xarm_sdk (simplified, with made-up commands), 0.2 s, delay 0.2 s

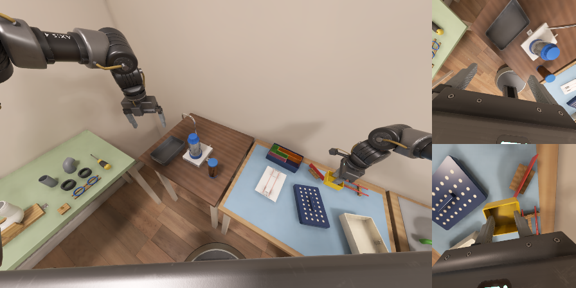R 432 -579 91, 0 0 -100, 81 -59 0, 42. L 601 261 310, 0 0 -100, 0 -100 0, 110. Base. Camera 129 -3 714, 66 -2 -75, -4 -100 0
right.set_servo_cartesian([431.7, -579.4, 90.6, -180.0, 0.1, 54.1])
right.set_gripper_position(327)
left.set_servo_cartesian([600.8, 261.0, 309.6, -180.0, 0.1, 0.0])
left.set_gripper_position(850)
base.move(0.0, 0.0, 0.0)

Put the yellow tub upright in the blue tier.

right.set_servo_cartesian([502.3, -512.3, 98.1, -180.1, 0.1, 52.5])
right.set_gripper_position(350)
left.set_servo_cartesian([600.5, 261.0, 309.8, -180.0, 0.1, 0.0])
